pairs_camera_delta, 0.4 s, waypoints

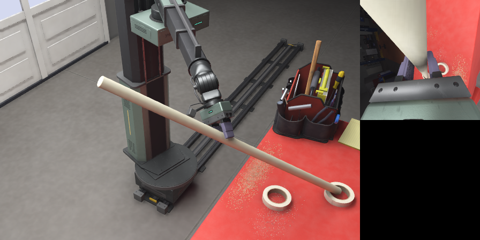R 142 53 1247, 29 94 -17, -65 32 68, 32. Base. Camera 1233, -1 -78 -62

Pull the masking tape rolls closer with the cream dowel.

position x=-25 y=+0 z=+3 rotation rx=+0.4 ry=-3.1 rz=+0.2 grip=-32 | base forward=+0 left=+0 turn_left=+0.0
